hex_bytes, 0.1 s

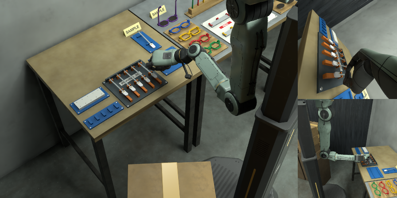R -31 1270 1307, -34 85 40, -93 -36 -3, 0, tips 22 48 128, 25 63 131, 8 53 78, -13 50 69. Base. Camera 1324, -3 75 66, 100 5 0

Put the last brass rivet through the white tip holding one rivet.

8008008008BB806776FFF800800800800800800800800800800800800800800800
